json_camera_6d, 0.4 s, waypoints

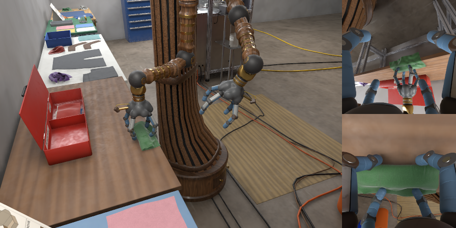R -155 86 1300, 0 87 50, 42 -45 79, 103, tips 0 -61 179, 61 0 179, 1 61 178, -60 0 178. L 212 -13 1220, -48 70 53, 46 71 -52, 160, tips 0 89 179, 90 0 179, 0 -90 179, -90 0 179. Base. Camera 1599, -3 -86 -51
{"right": {"position": [-0.155, 0.086, 1.300], "rotation": [-0.906, -0.214, 0.367, 0.424, -0.448, 0.787], "gripper": 0.103, "thumb": [0.000, -0.061, 0.179], "index": [0.061, 0.000, 0.179], "middle": [0.001, 0.061, 0.178], "ring": [-0.060, 0.000, 0.178]}, "left": {"position": [0.212, -0.013, 1.220], "rotation": [0.747, 0.003, 0.665, 0.463, 0.715, -0.524], "gripper": 0.160, "thumb": [0.000, 0.089, 0.179], "index": [0.090, 0.000, 0.179], "middle": [0.000, -0.090, 0.179], "ring": [-0.090, 0.000, 0.179]}, "base": [0.000, 0.000, 0.000]}

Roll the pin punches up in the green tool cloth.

{"right": {"position": [-0.152, 0.089, 1.304], "rotation": [-0.905, -0.222, 0.363, 0.425, -0.439, 0.791], "gripper": 0.103, "thumb": [0.000, -0.061, 0.179], "index": [0.061, 0.000, 0.179], "middle": [-0.001, 0.061, 0.179], "ring": [-0.063, 0.001, 0.179]}, "left": {"position": [0.212, -0.012, 1.220], "rotation": [0.747, 0.003, 0.665, 0.463, 0.715, -0.524], "gripper": 0.159, "thumb": [0.000, 0.090, 0.179], "index": [0.090, 0.000, 0.178], "middle": [0.000, -0.089, 0.178], "ring": [-0.090, 0.000, 0.178]}, "base": [0.000, 0.000, 0.000]}
